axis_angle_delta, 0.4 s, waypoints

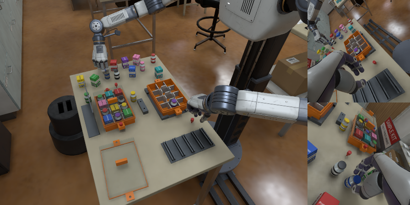R 607 -361 59, 0 2 -100, 30 95 1, 22, tips 15 27 124, 24 64 126, 6 64 125, -10 40 66, -21 39 59. L 388 200 153, 0 0 -100, 9 100 0, 16, tips 15 -32 125, 24 -62 126, 6 -62 125, -10 -40 66, -21 -39 59. Base. Camera 769 579 761, -30 -62 -72, -90 43 0

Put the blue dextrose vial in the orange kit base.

right position: 0.0 0.0 -0.1; rotation: -0.74 -0.65 0.19 0.1; gripper: 1.4; thumb: 0.0 0.0 0.0; index: 0.0 -0.9 0.0; middle: 0.0 -0.5 0.0; ring: 0.0 0.0 0.0; little: 0.0 0.0 -0.1
left position: 0.0 0.0 0.0; gripper: 1.6; thumb: 0.0 0.0 0.0; index: 0.0 0.0 0.0; middle: 0.0 0.0 0.0; ring: 0.0 0.0 -0.1; little: 0.0 0.0 0.0
base: 0.0 0.0 0.0
